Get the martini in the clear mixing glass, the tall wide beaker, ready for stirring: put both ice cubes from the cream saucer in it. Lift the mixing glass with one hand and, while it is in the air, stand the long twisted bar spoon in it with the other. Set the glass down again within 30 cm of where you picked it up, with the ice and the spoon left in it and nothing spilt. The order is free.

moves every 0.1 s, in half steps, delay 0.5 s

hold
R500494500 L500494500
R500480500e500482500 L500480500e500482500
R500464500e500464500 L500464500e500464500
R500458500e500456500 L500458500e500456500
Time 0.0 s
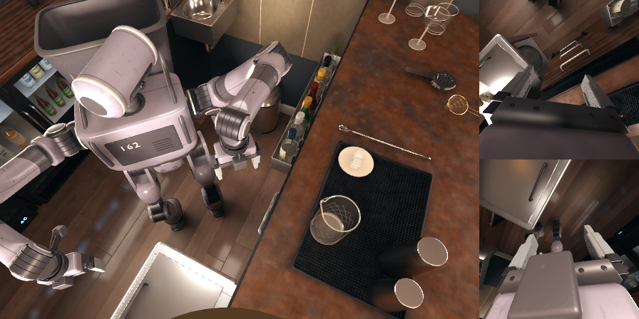C562 R380712273501600500405501469094e319668309 L493677337500600501595500531094e519639402

R500464500e500460500 L500464500e502460501
R500474500e500472500 L500476500e502470501
R500490500 L500490500
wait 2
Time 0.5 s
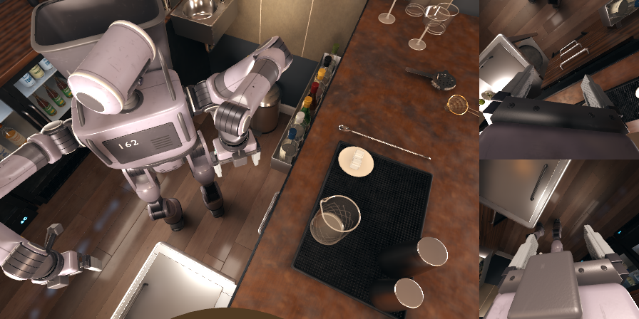C562 R380705273501600500405501469094e319661309 L493670337500600501595500531094e518632401

hold
L526500505498488499460e517518506
L554504508494472498460e530530518
L581506513492458498460e533532531
L597506517493450496500e537540534
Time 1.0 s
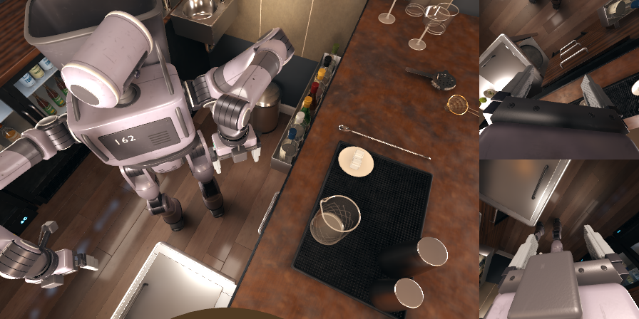C562 R380702273501600500405500469094e319658309 L493667337500600501595500531094e519629402

L605506517493446496500
L607508518493446496467
L607508518491444496500e528540528
L607508520493444496500
L607508518494444498500
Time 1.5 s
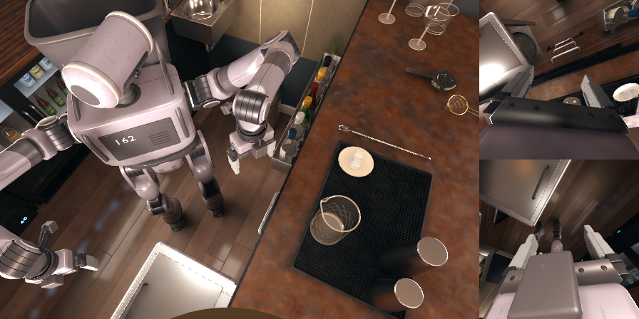C562 R380702273501600500405501469094e319658309 L509668340502600496582501557081e526636407

L605506517494444498500
L605506519494444498500
L603506519494444500500
L599510518496444501500
L591512516497444503500
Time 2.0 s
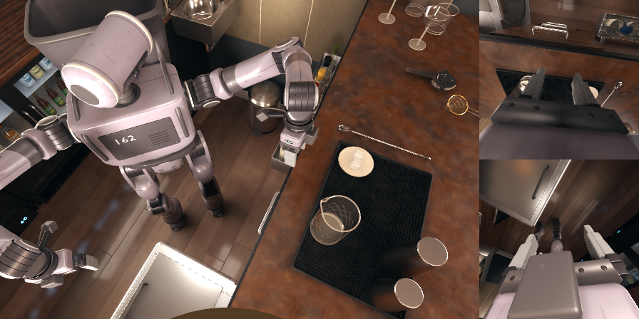C562 R380702273501600500405501469094e319658309 L542671345508599492536505593048e533646414

L577514512497442503500
L565516511499442504500
L557520511498442506500
L551522509500444508500
L544524507500444508500
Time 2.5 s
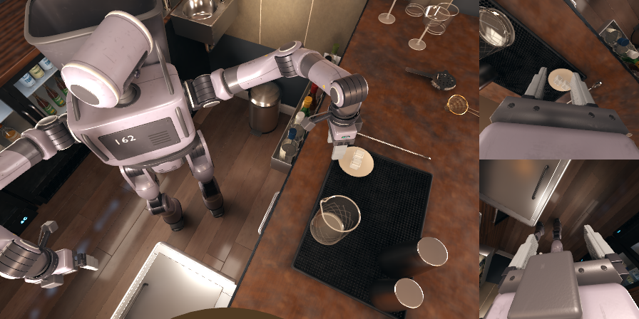C562 R380702273501600500405501469094e319658309 L568674351510599494482508598048e534649413

L536526505500444508500
L530526506500446508500
L526524505500452506500
L520518503500462506500
L512512501501474504500
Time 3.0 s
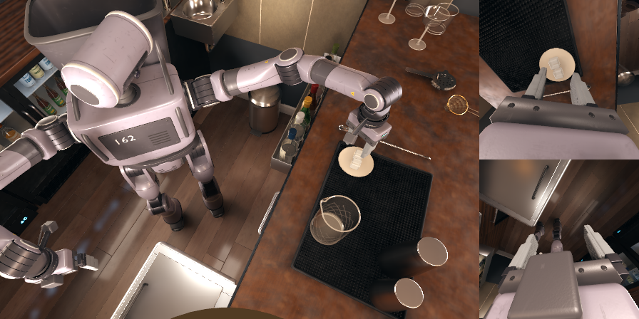C562 R380702273501600500405500469094e319658309 L581679353506600498437505578048e534650405

L504506499499488502500
hold
L500500500
hold
L501502502
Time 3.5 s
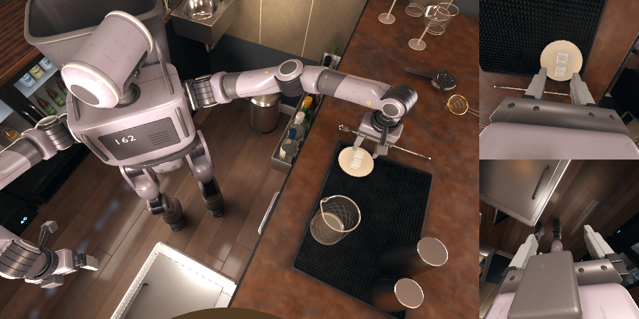C562 R380702273501600500405500469094e319658309 L588685355500600500411500545048e533652396

L502516517500502500500
L501532529502504501500
L500546525
L499550510
L499546502
L500536500
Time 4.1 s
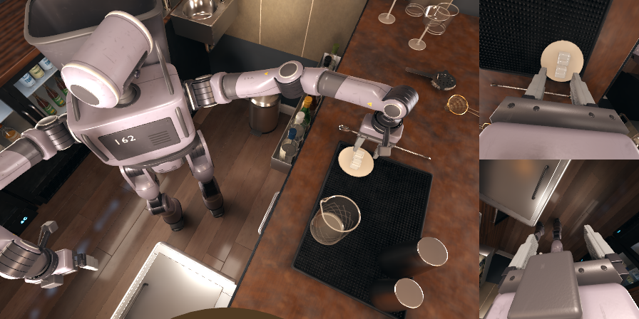C562 R380702273501600500405501469094e319658309 L588686355500600500411500545048e534653399

L500520500
hold
hold
hold
L500500500500500500469
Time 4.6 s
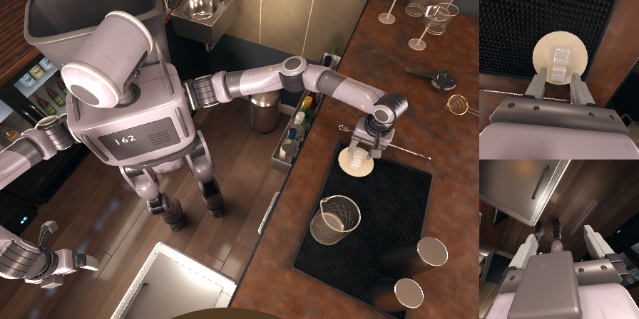C562 R380702273501600500405501469094e319658309 L588698359500600501412500547048e537659408

hold
hold
hold
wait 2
L500488500
L500464500499498498500
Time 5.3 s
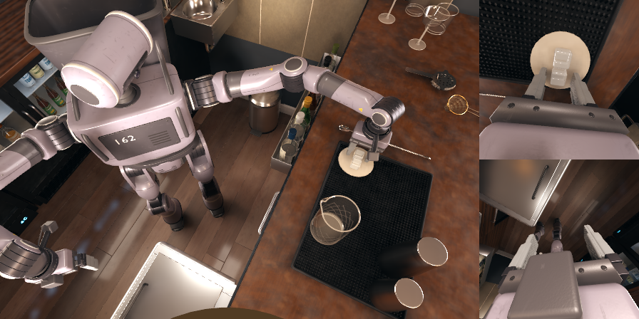C562 R380702273501600500405500469094e319658309 L588699359500600501411500547046e537659408

L496440491495490497500
L489424480490478497500
L483420471486468496500
L482422466483460494500
L481428462483458494500
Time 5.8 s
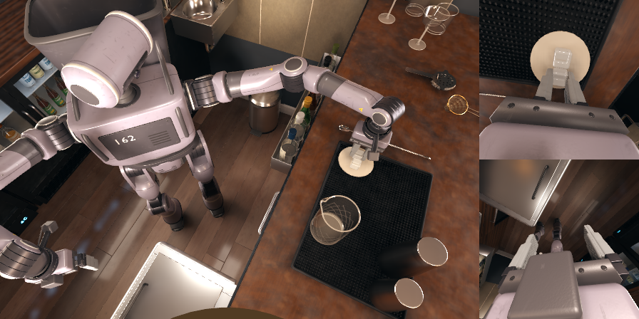C562 R380702273501600500405500469094e319658309 L588696359501600500411500546026e537658408

L478432457483458495500
L474436450481458495500
L466440439481458495500
L460452432482460497500
L455464420482464499500
